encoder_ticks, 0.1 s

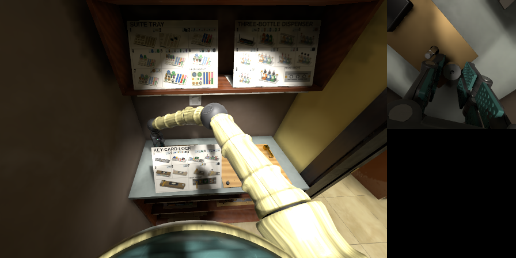R joints 92 -9 52 57 -65 -60 28, 825 232 66, 0 0 -100, -51 86 0, 32. Torso joints 836. Base. Camera 135 -5 844, 76 -3 -65, -5 -100 0
3091,1946,2640,2700,1304,1368,2369,32,836,0,0,2048

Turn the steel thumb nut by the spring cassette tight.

3073,1953,2678,2693,1262,1345,2081,32,836,0,0,2048
